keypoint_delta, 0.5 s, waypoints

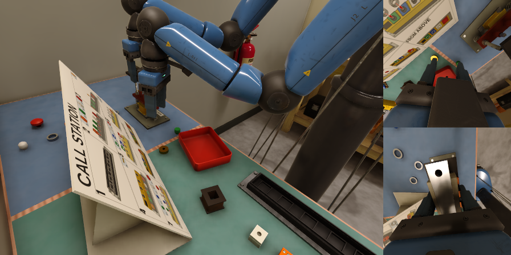R -160 284 673, 0 100 0, 76 0 65, 58. L -90 313 510, -3 100 2, 32 -1 95, 50. Base. Camera 440, 3 60 80, 100 -5 0

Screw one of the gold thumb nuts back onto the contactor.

R503521492508500505493500492 L521579446491500500524499493 B500500500
